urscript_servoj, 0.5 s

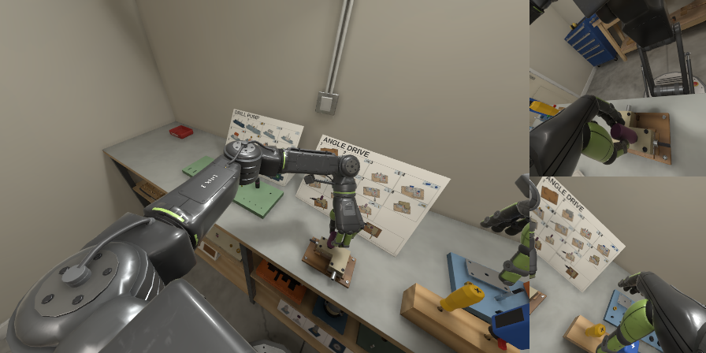R joints 91 52 -64 122 -111 97 -117, 457 -193 314, 0 0 -100, 100 0 0, 96, tips 15 -12 123, 21 106 124, 4 106 125, -13 107 122, -28 104 102. L joints 85 18 -98 66 127 -84 -100, 466 46 107, 0 -1 -100, 79 62 -1, 20, tips 16 -29 124, 24 -65 125, 6 -63 126, -10 -40 61, -21 -40 55. Torso joints 468. Base. Head 36 40. Camera 94 48 607, 62 45 -64, 58 -81 0
servoj([1.5803, 0.9086, -1.1230, 2.1218, -1.9327, 1.6997, -2.0385]) # right
rq_move(0) # right
set_thumb([0.015, -0.012, 0.123]) # right
set_index([0.021, 0.106, 0.124]) # right
set_middle([0.004, 0.106, 0.125]) # right
set_ring([-0.013, 0.107, 0.122]) # right
set_little([-0.028, 0.104, 0.102]) # right
servoj([1.4808, 0.3221, -1.7034, 1.1478, 2.2118, -1.4659, -1.7445]) # left
rq_move(202) # left
set_thumb([0.016, -0.029, 0.124]) # left
set_index([0.024, -0.065, 0.125]) # left
set_middle([0.006, -0.063, 0.126]) # left
set_ring([-0.010, -0.040, 0.061]) # left
set_little([-0.021, -0.040, 0.055]) # left
set_torso([0.468])
set_base([0.000, 0.000, 0.0000])
set_head([0.6200, 0.6964])

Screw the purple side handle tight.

servoj([1.5750, 0.9074, -1.1268, 2.1247, -1.9387, 1.6964, -2.0349]) # right
servoj([1.4896, 0.0338, -1.7631, 0.8885, 1.9905, -1.9059, -2.5364]) # left
rq_move(243) # left
set_thumb([0.016, -0.040, 0.121]) # left
set_index([0.023, -0.059, 0.123]) # left
set_middle([0.006, -0.055, 0.122]) # left
set_ring([-0.010, -0.042, 0.056]) # left
set_little([-0.021, -0.041, 0.052]) # left
set_torso([0.471])
set_base([0.000, 0.000, 0.0002])
set_head([0.6224, 0.6966])
